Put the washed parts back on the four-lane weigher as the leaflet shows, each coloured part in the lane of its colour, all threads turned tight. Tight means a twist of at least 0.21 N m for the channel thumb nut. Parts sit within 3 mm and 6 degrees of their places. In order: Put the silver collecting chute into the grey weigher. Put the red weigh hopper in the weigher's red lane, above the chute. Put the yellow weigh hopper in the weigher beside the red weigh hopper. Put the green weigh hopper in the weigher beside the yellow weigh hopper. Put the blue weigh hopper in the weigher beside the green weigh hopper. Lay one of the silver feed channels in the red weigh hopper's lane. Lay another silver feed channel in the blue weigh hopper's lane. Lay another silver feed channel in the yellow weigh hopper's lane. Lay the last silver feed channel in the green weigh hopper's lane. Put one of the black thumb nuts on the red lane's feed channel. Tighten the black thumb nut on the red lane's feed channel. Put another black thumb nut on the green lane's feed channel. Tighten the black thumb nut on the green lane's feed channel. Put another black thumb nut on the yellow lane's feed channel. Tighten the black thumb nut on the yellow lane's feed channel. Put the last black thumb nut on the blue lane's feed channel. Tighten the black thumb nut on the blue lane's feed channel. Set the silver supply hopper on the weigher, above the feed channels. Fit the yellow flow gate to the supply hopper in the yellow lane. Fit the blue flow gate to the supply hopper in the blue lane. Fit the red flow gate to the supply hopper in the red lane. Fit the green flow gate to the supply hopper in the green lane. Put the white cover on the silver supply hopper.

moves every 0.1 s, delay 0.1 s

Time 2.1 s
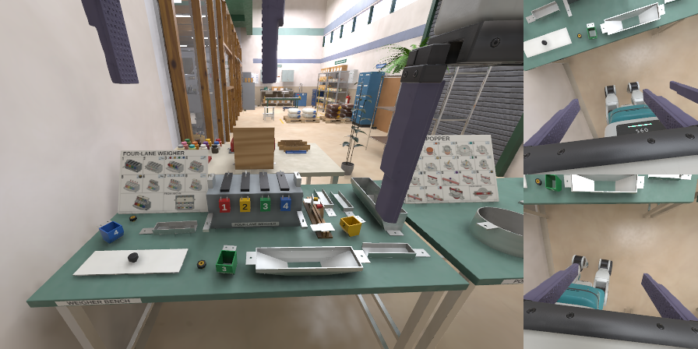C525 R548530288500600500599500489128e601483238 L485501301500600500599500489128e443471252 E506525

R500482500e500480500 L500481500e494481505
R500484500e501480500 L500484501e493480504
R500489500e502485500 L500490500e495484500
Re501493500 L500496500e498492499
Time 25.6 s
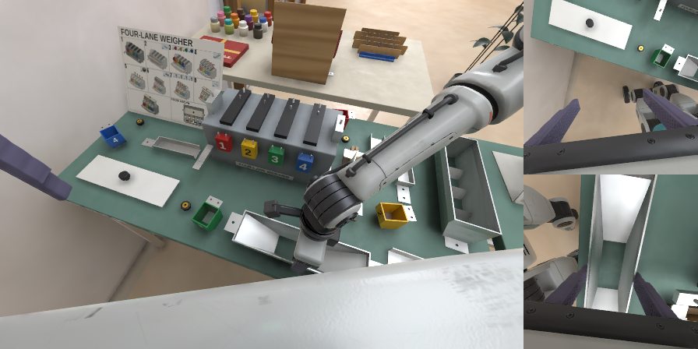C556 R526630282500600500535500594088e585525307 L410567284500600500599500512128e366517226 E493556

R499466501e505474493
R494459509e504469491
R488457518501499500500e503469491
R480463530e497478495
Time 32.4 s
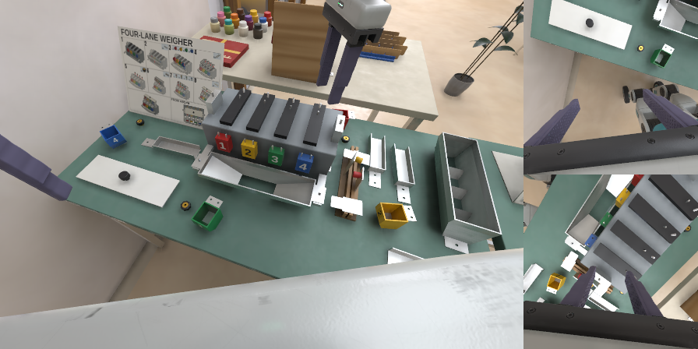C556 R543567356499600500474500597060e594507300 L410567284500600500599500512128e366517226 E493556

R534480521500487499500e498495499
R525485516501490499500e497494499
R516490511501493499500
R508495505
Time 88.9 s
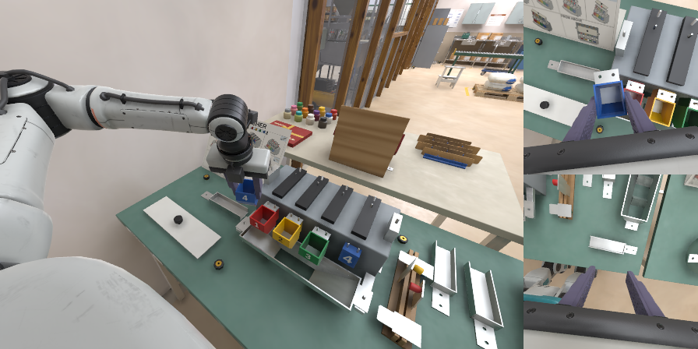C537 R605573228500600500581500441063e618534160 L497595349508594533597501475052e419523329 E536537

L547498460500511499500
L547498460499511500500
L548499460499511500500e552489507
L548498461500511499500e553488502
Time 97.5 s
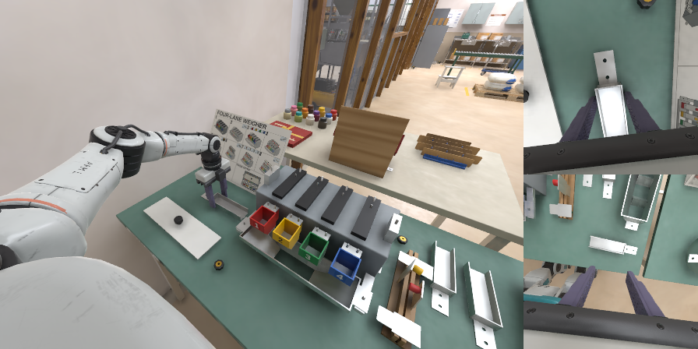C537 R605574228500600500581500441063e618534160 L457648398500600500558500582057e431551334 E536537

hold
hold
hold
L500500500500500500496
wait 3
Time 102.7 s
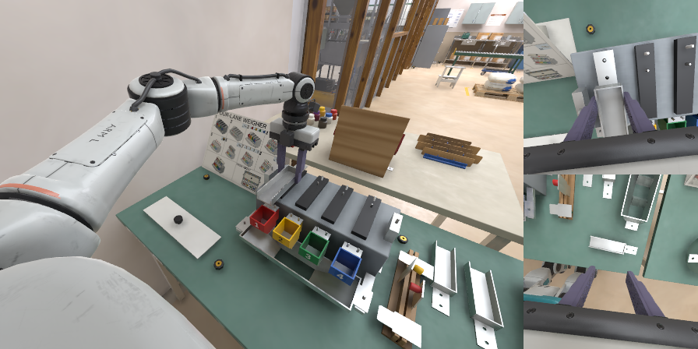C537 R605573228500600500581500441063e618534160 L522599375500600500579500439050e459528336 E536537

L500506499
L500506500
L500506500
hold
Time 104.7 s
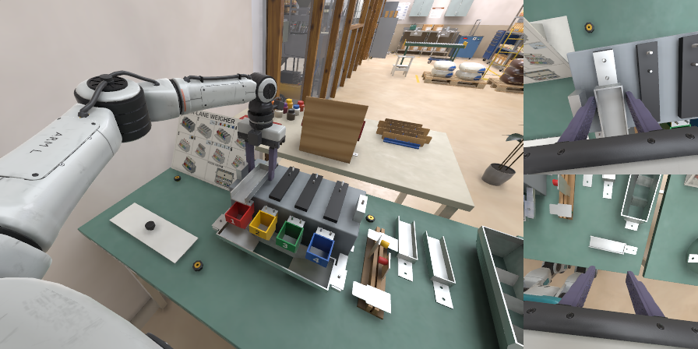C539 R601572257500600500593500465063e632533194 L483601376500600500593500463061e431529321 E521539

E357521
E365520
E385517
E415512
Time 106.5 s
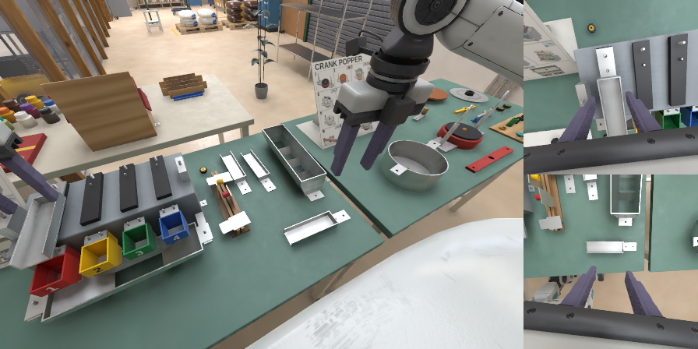C546 R548580325500600500599500512059e616534302 L381586309500600500590500544061e381519231 E473546

R503555507501537501500 L514486449500499499500
R503555507501537501500 L515488446
R503555507501537500500 L515487446
R503555507501538500500 L515488447
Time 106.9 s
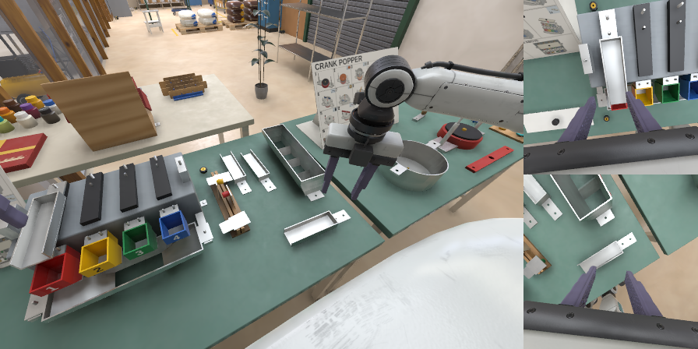C546 R549605328500600500590500457059e618538300 L387579287500600501590500545061e375518209 E473546

R503554507500537501500 L515488446e496503455
R503549507500533501500 L515487446498499499500e498505455
R503542506501529500500 L515488447e500509458
R502532504501522500500 L513490453e502509464
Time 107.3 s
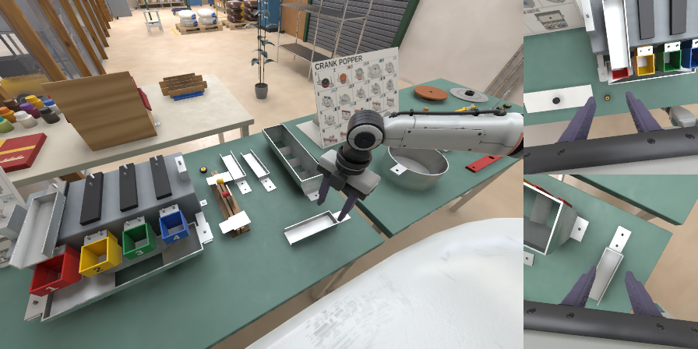C546 R550627331500600499556499417059e616541302 L393574264500600501589500545061e374520190 E473546

R501521503501515500500 L511491461
R501510502 L509493471
R500503501500502500500 L506496480
L503498489
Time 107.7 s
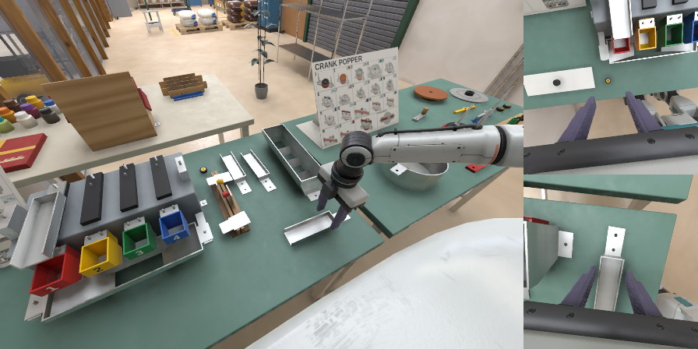C546 R551635332500600500540500408059e615543303 L397570249500600501589500545061e375524179 E473546

hold
hold
L500500500500500500500
hold
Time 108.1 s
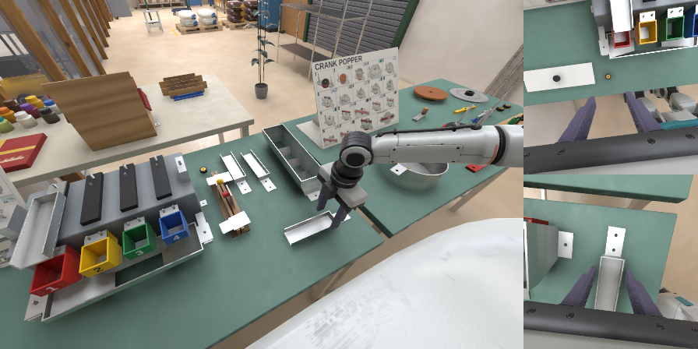C546 R551635332500600500540500408059e615543303 L398570247501600500589500545061e375525179 E473546

R500501500
R500506500
R499512499e497500504
R499514499
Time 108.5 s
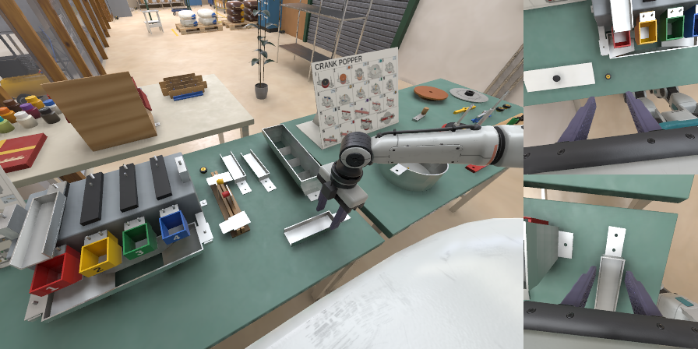C546 R551637332500600500540500408059e615543304 L398570247500600500589500545061e375525179 E473546

R500514501500500501500
R500514500500500501500
R500511499
hold
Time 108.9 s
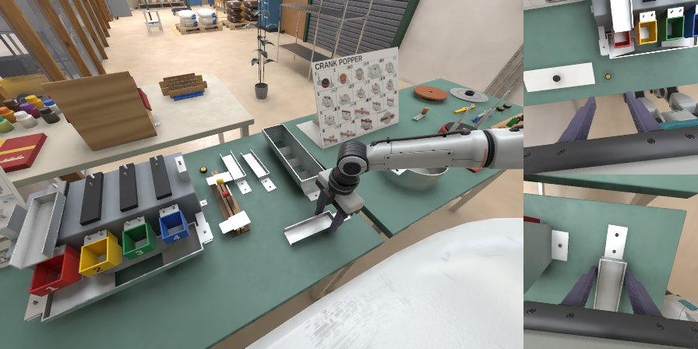C546 R551643332500600500540500408059e613544305 L398570247500600500589500545061e375525179 E473546

R500501500
hold
hold
R500500500500500500496
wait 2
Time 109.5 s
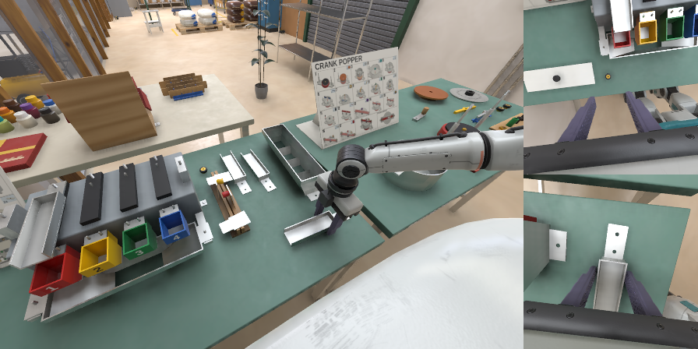C546 R551644332500600500540500408059e613544305 L398570247500600500589500545061e375525179 E473546

hold
R500500500500500500496
hold
R500500500500500500496
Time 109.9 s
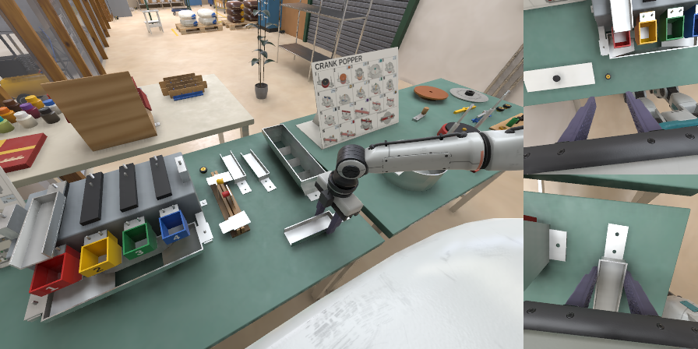C546 R551644332500600500540500408051e613544305 L398570247500600500589500545061e375525179 E473546

hold
R500500500500500500496
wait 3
R500493500
R500484500500498500500
R497476500500491500500 L500500500
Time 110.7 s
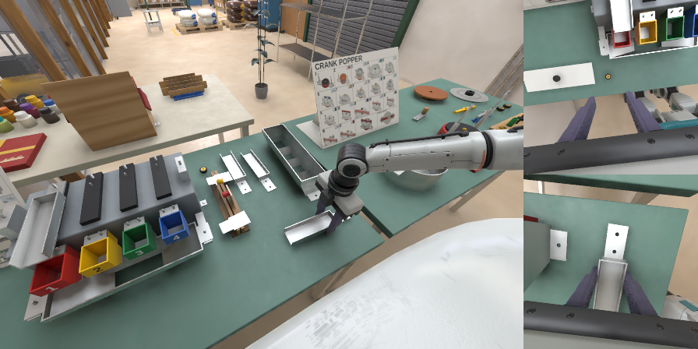C546 R551641332500600500541500409050e614543304 L398570247500600500589500545061e375525179 E473546

R495471499500483500500
R492466499500474500500
R490464498500466500500
R489464498500462500500
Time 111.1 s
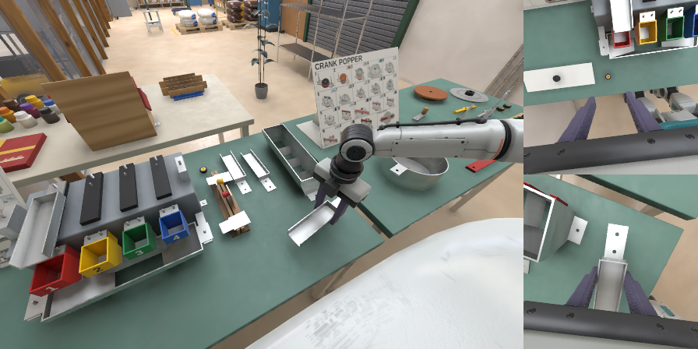C546 R547626331500600500572501430050e615541303 L398570247500600500589500545061e375525179 E473546

R490464498500462500500
R490466498500465500500
R491471499500470500500e496492506
R493478499499477500500
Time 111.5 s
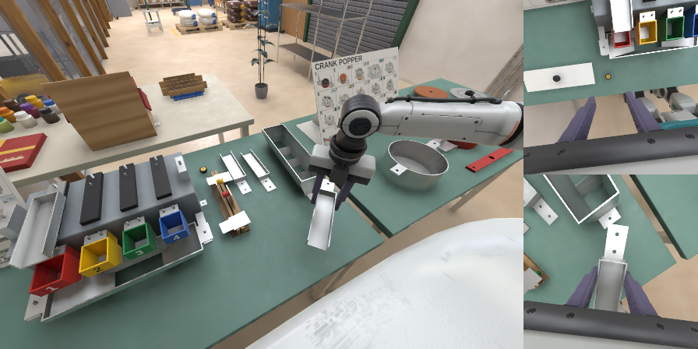C546 R543612331499600500597501476050e614538305 L398570247500600500589500545061e375525179 E473546

R496485499499484500500
R498493499500492500500
hold
hold
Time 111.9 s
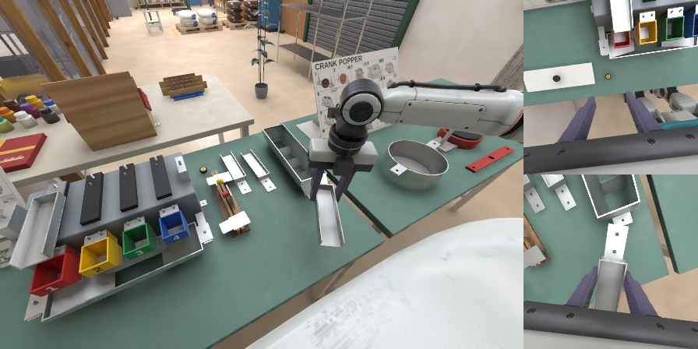C546 R542608330499600500600501491050e613537305 L398570247500600500589500545061e375525179 E473546

hold
B500500503
B500500513
R500499500 B500500527
R499499500 B500500541
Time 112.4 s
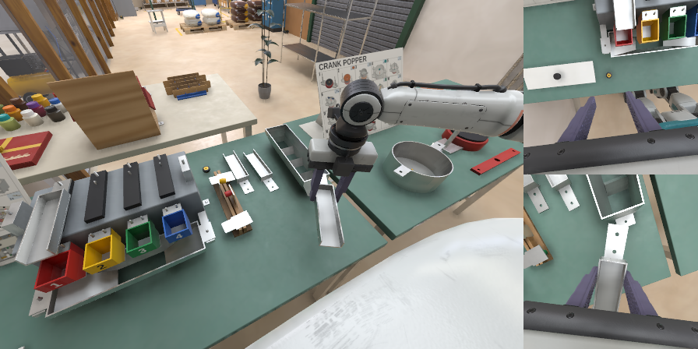C546 R542608330499600500600501490050e613537305 L398570247500600500589500545061e375525179 E473546

L499500499500499500500 B500500552
R499499500 B500500561
L500500499 B500500568
R499499500 B500500572
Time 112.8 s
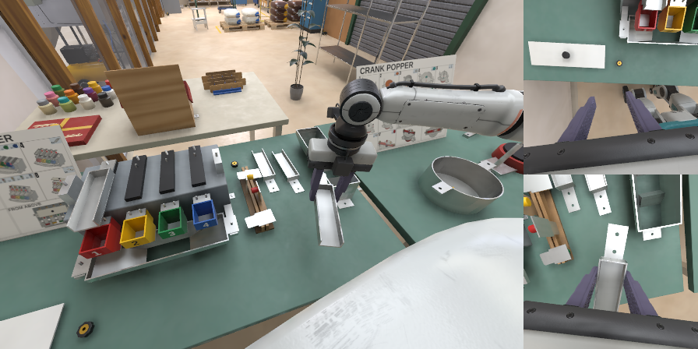C546 R542608330499600500600501490050e613537306 L398570247500600500589500546061e375525178 E473546

B500500573
B500500571
B500500566
B500500559
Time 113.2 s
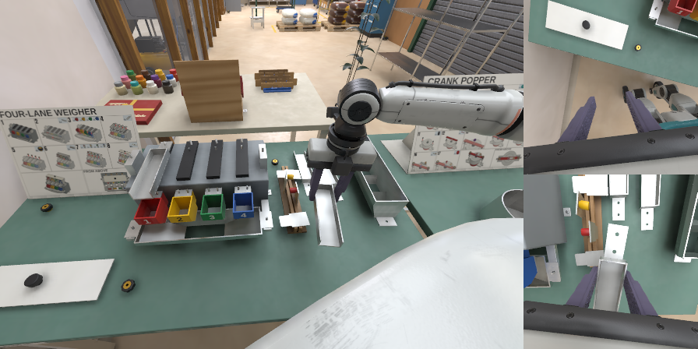C546 R542608331500600500600500490050e613537306 L398570247500600500589500546061e375525178 E473546

B500500549
R501500500 B500500538
B500500524
L500500501 B500500510
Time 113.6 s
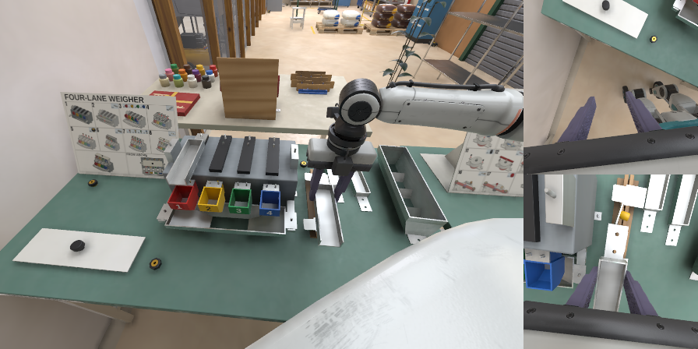C546 R542608331500600500600500490050e613537306 L398570247500600500589499546061e375525178 E473546

R501500499
hold
R501499500
L500500500
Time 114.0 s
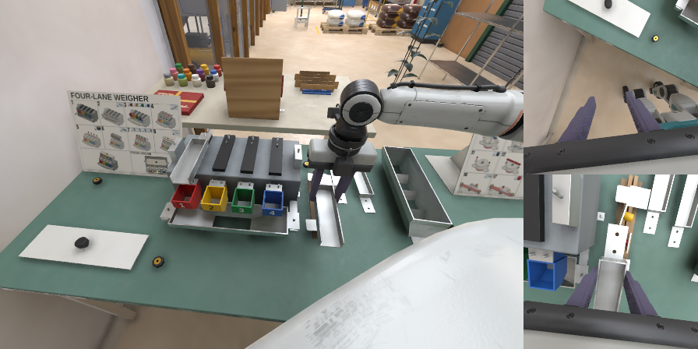C546 R542608330499600500600501490050e613537305 L398570247500600500589500546061e375525179 E473546

hold
hold
R500492500
R500484500
R500473499
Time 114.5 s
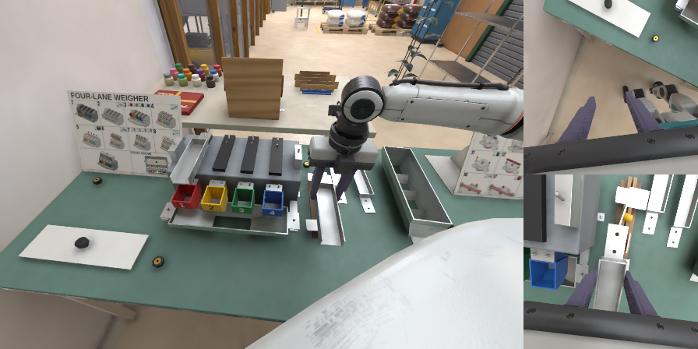C546 R542605330499600500600501490050e613537305 L398570247500600500589500546061e375525179 E473546

R499465501
R492457508
R483454517
R472465529
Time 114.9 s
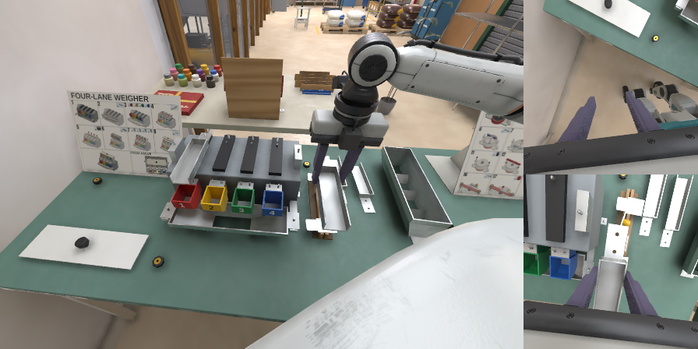C546 R539587334499600500600501490050e609533310 L398570247500600500589500546061e375525179 E473546

R464480538e460488530
R459490543
R458495544
R460500543501500500500
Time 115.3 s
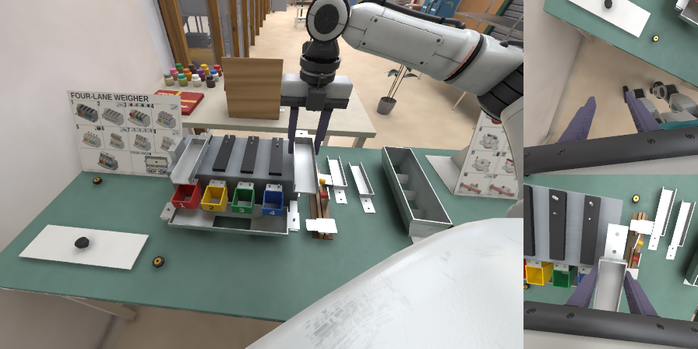C546 R522581352500600499600500490050e589529323 L398570247500600500589500546061e375525179 E473546

R464505539
R478517524
R492527509
R500525502e502506500
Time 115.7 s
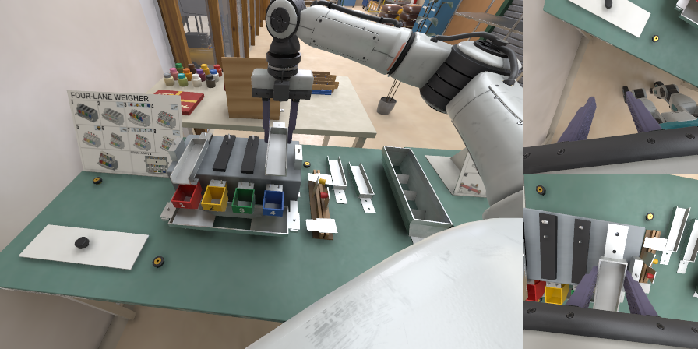C546 R512587362500600499600500490050e577531327 L398570247500600500589500546061e375525179 E473546

R501517500
R500508500
hold
hold
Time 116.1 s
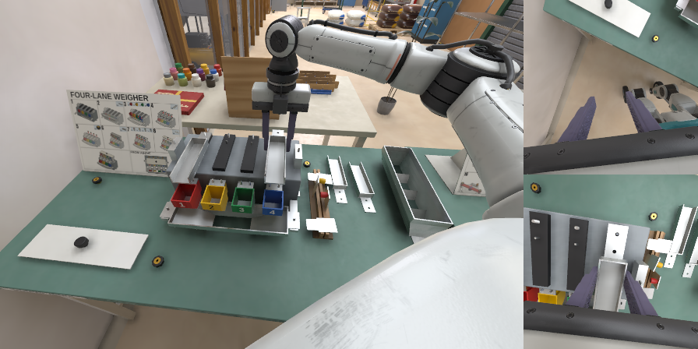C546 R512592362500600500600500490050e578532327 L398569247500600500589500546061e375524179 E473546

hold
R500501500
R501503500
R501504500
R500505500499500500500
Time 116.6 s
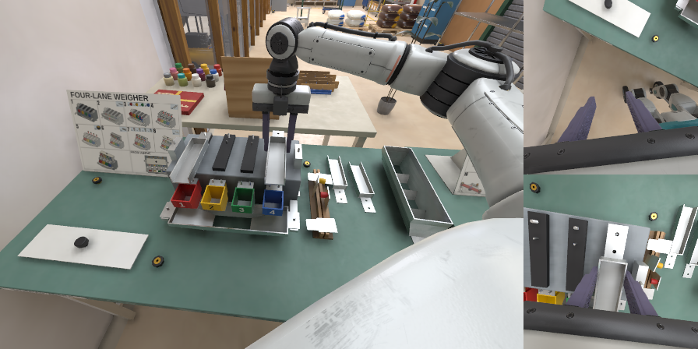C546 R512593363500600500600500490050e578532327 L398569247500600500589500546061e375524179 E473546

R500505500
R500505500
R500505500
R500506499
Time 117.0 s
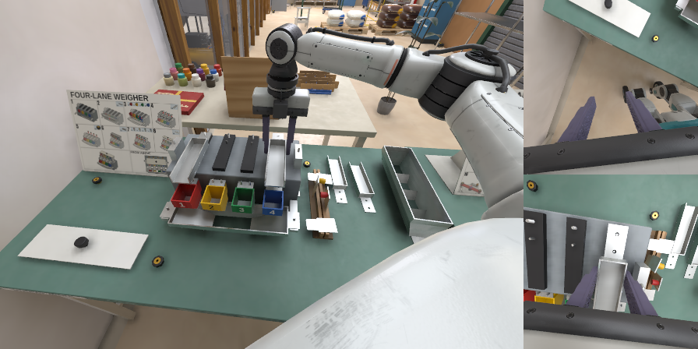C546 R512595363500600499600500490050e578533327 L398569247500600500589500546061e375524179 E473546

R500506499
R500506500
R500504500
hold
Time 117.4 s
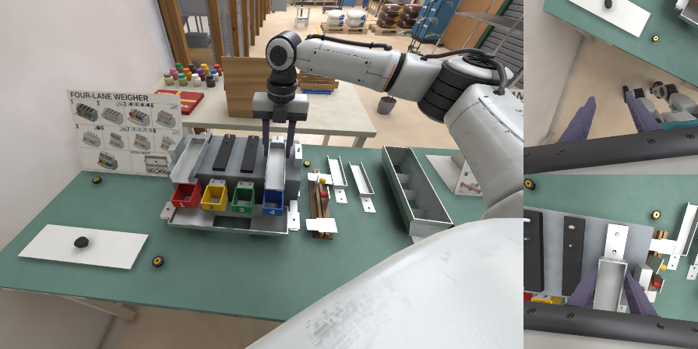C546 R512598363500600499600500490050e578534327 L398569247500600500589500546061e375524179 E473546

hold
R500501500500500500511
hold
hold
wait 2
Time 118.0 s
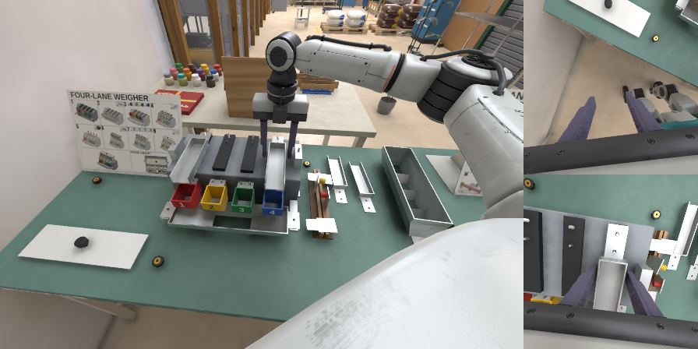C546 R512598363500600499600500490061e578534327 L398569247500600500589500546061e375524179 E473546

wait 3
R500492500500500500496
R500482500
R501471500500498500500
R503465501500495500500
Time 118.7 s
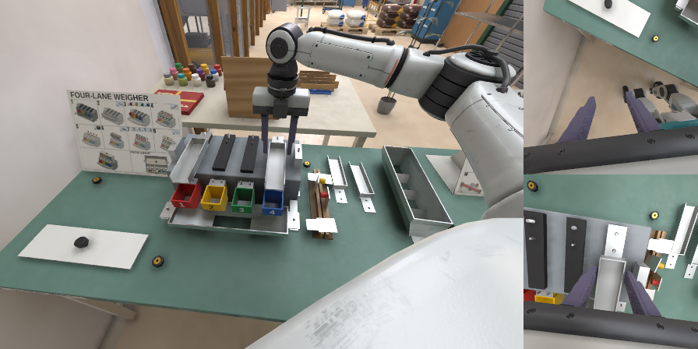C546 R512591363500600499600500492057e578532327 L398569247500600500589500546061e375524179 E473546

R512471504500483500500
R521481508500470500500
R526493510500463500500e515496495
R526501510500461500500e515498495
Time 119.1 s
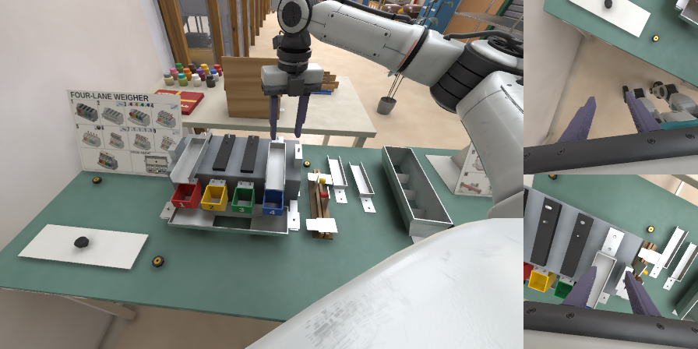C546 R520582365500600499595501530057e582529325 L398569247500600500589500546061e375524179 E473546

R526505509501461500500
R526506509501461499500
R527505510500461499500
R527505510500461500500
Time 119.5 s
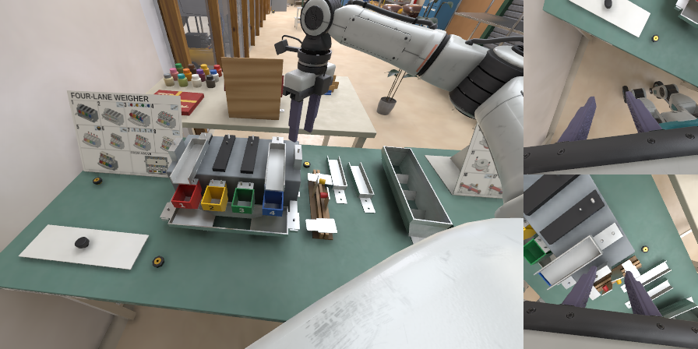C546 R532585370500600500563500578057e589531323 L398570247500600500589500546061e375525179 E473546

R526505510500461500500
R526505510500461500500
R526505510501461500500e513499493
R526505510501461500500
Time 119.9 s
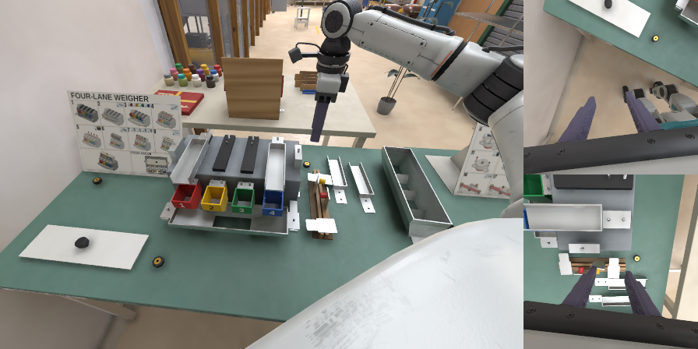C546 R543587374500600500509500600057e594532320 L398570247500600500589500546061e375525179 E473546

R526504509500460500500
R526505509500460500500
R526505510501461500500
R527505510501461500500
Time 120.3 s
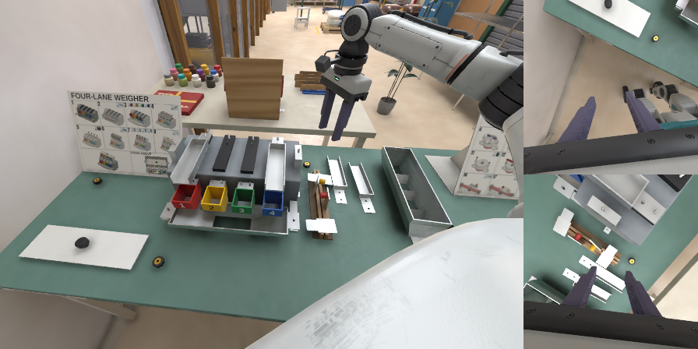C546 R555589378499600500452500588057e598533318 L398570247500600500589500546061e375525179 E473546

R526505509500461499500
R526506510500461499500
R526508510500461500500e504499497
R526514509500462500500
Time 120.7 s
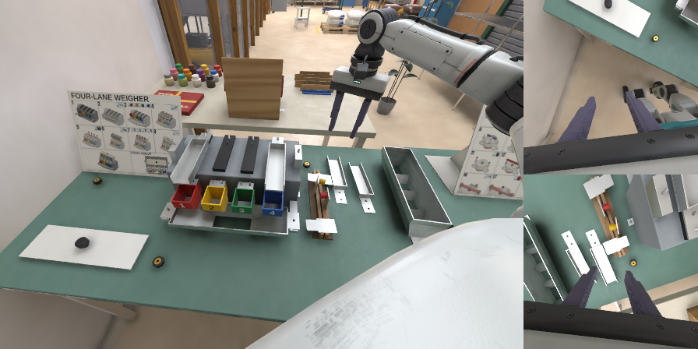C546 R566592382500600499411500546057e601534316 L398570247500600500589500546061e375525179 E473546

R522531508501467500500
R517550506500475500500
R509559504500486500500
R502560502501495500500
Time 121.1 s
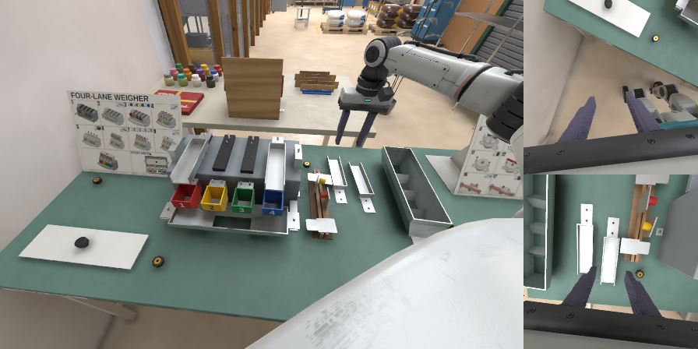C546 R574611385500600499401500510057e601539316 L398569247500600500589500546061e375525179 E473546

R500556500501499500500
R500548500e493513504
R500536500
R500524500
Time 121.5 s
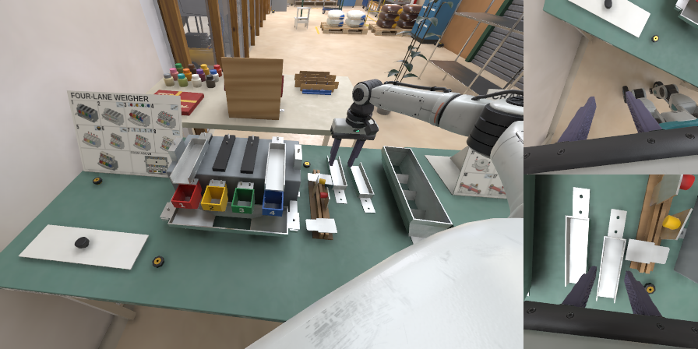C546 R574632385500600499400500509057e599546317 L398570247500600500589500546061e375525179 E473546

R500512500
hold
hold
R500500500
hold
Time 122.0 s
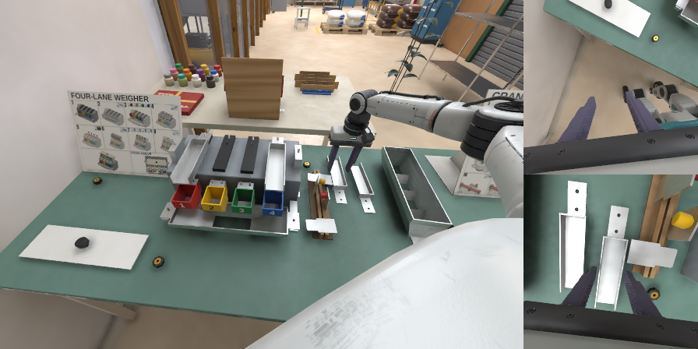C546 R574635385500600500400500509057e598547317 L398570247500600500589500546061e375525179 E473546

R500503500
R500509500
R500514500
R500516500
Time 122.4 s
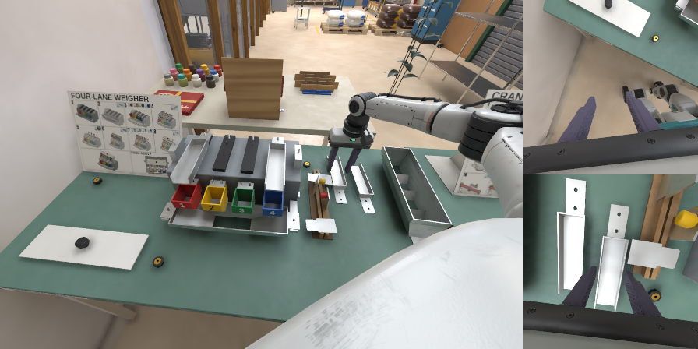C546 R574639385500600500400500509057e597549317 L398570247500600500589500546061e375525179 E473546

R500514500
R500512500
R500508500
hold
